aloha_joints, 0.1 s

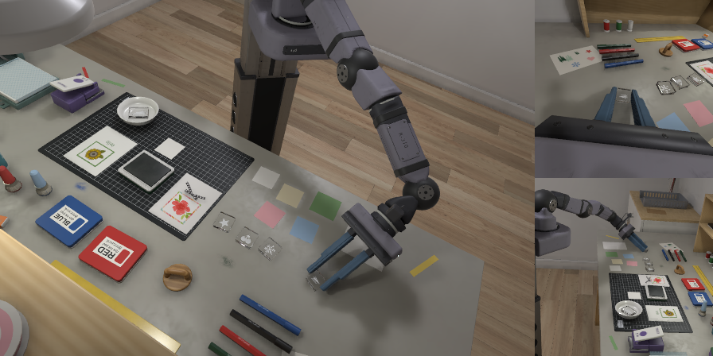R joints -11 100 16 -61 70 -71, 695 -102 21, 27 -79 -56, -94 -33 0, 33. Torso joints 809. Camera 930 -377 696, -58 27 -77, 26 96 13
[-0.197, 1.749, 0.284, -1.072, 1.216, -1.244, 0.26, 0.809]

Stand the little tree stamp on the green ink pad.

[-0.197, 1.654, 0.439, -1.093, 1.187, -1.188, 0.18, 0.809]
